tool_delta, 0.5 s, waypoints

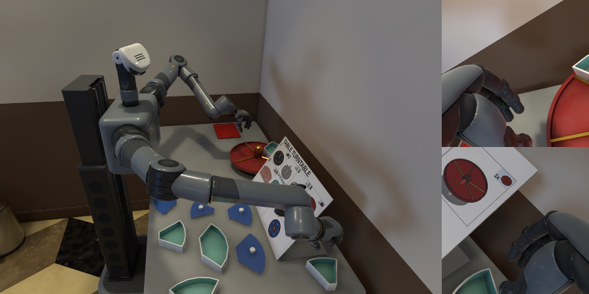R 324 676 587, 20 97 12, 85 -23 47, 27, tips 17 25 124, 25 68 125, 6 68 125, -13 40 67. L 140 687 1378, 15 98 12, -73 20 -65, 27, tips 17 -25 124, 25 -69 125, 6 -68 125, -13 -40 66. Base. Camera 841, 1 51 86, 100 -2 0

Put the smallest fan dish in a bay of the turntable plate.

R488480597499500500500t500500500i500500500m500500500r500500500 L475508500495492467500t500500500i500499500m500501500r500499499 B500500500
